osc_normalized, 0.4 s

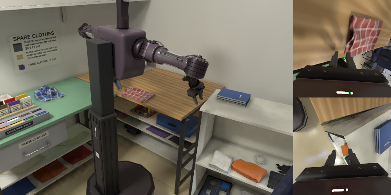R 411 -319 971, 42 0 -91, 91 1 42, 40. L 275 413 837, 13 -54 -83, 20 -81 56, 25. Base. Camera -737 -1204 1661, 57 70 -43, 78 -62 2

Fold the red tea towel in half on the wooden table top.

[0.000, 0.000, 0.000, 0.000, 0.000, 0.000, 0.28, -0.010, -0.026, -0.022, 0.350, 0.087, -0.001, 0.55, 0.000, 0.000, 0.000]
